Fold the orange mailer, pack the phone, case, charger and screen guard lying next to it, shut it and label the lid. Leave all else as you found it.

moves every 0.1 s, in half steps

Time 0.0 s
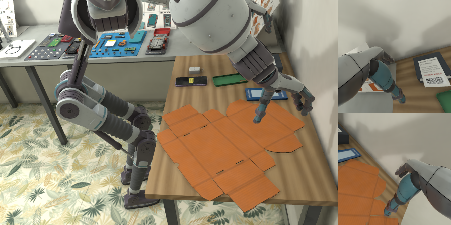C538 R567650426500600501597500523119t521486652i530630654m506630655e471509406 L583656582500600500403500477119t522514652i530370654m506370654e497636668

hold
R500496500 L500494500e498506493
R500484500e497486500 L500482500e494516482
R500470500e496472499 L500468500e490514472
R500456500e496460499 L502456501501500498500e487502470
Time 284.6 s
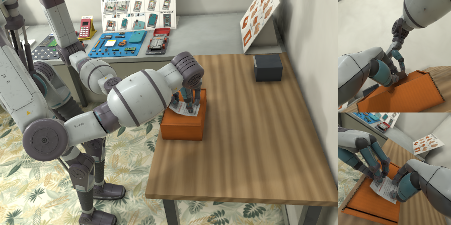C538 R502672474500600499524501597023t522536653i530578654m506580654e401634399 L484670477580552470448585508000t521454653i530436655m506434654e358660587

Lt500501500i500499500m500498500
Ri500507502m499502501 Lt500503500i500497500m500496500
R498518499i500508502 Lt500507500i500491500m500492500
Lt500508500i500490500
Rt500499499 Lt501507499m500495500
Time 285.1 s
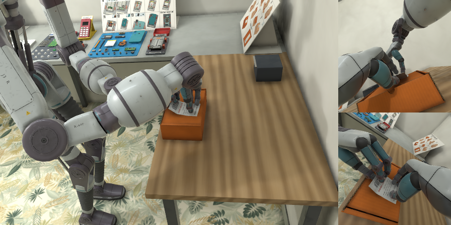C538 R502672474500600500524500597023t521536653i530579654m505580654e401634399 L484670477580552470448585508013t521462653i530428654m506427654e358660587

Ri501509502m500502501
hold
Rt500500501 L500498500t501500500
Ri500509502
Ri500510503 Lt501499501
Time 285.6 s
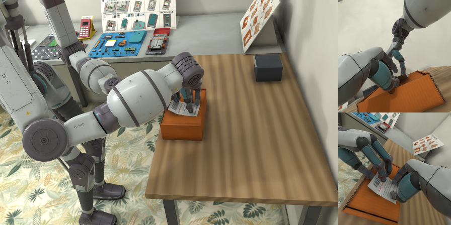C538 R502672474500600500524500597024t521535653i530579654m506581654e401634399 L484669477580552471448585508020t521465653i530425655m506425654e358660587

Ri500510502 L500498500t501498501
Ri500510502 Lt501497500
Lt501497500
Ri500510502 L498498499t501497500
Rm501501501 L489498501t501497500
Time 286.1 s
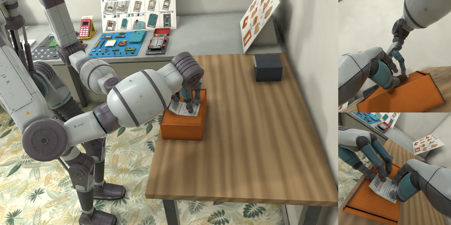C538 R502672474500600499524500597024t521536653i530579655m505581654e401634399 L484669477580552471448585508019t521464654i530425655m506425654e358660587

Ri500511502 L476498503
L466498505t501495499
L462496504
Rt499500499 L461494503t503494498
Ri499506501m499502501 L461494503
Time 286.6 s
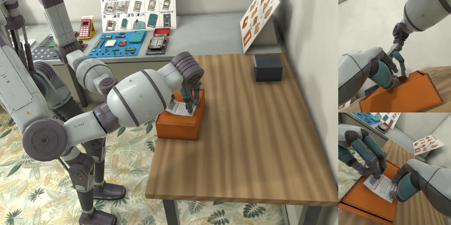C538 R502672474500600500524500597026t522536653i531584655m507580655e401634399 L478669478580552471448585508019t519465654i530425655m506425654e354659590

Ri499505501 L470496501t505494498
Ri499504501 Lt505494498
Lt505494498
Rt500500501i499503501m500501500 Lt499500500
Ri499502501 Lt498502501
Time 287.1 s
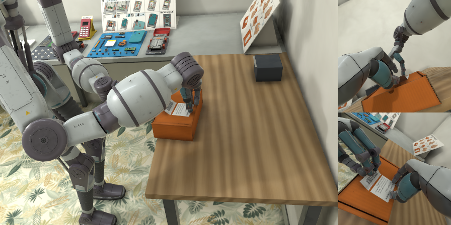C538 R502672474500600500524500597027t521535653i530584655m506581655e401634399 L474668478580552470448585508013t523458652i530425655m506425654e351658591

Ri499501501 Lt498501501
Rm500499500 Lt499500501
Ri499501500 L506504500
Ri499501500
Ri499500500
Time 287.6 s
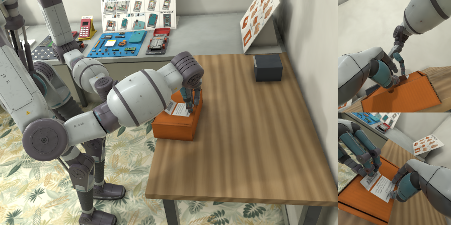C538 R502672474500600500524500597026t521535654i530583655m506581655e401634399 L474669479580552470448585508014t522460653i530425655m506425654e351658591

Ri499499500
R501520496497500500500t501501500
Rt501501499i499498500
L494502500500502500500
Ri500497499 L469502505500506500500
L447502509500508500500
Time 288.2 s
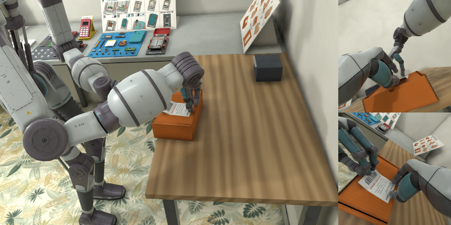C538 R502672475500600500524500597025t522536653i530582655m506580655e401634399 L470669479579552469448585509014t522460653i530425655m506425654e350657593

Ri500497500 L436500510500510500500
R501516493t500498501i500499500 L441506507500510500500
R498506493t500504499i500496499m500499499 L451522505500508500500
R494500492496504502500t500509498i500493498m500497499 L467540501500506500500
R487498494497508500500t501510498i500492498 L485554495
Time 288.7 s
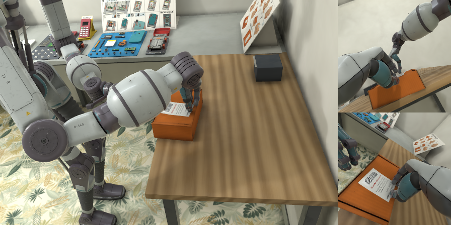C538 R501672474499600499526501597016t522541652i530577653m506578654e401635398 L458674481577552463449585512014t522460653i530425655m506425654e346654603

R483496496497510500500t500496501i500502501m500502501 L500562494
R479500497498512499500m500503501 L507560492
R480502499500510500500 L512552495
R489504498500506500500i500501500 L518534494
L518516494
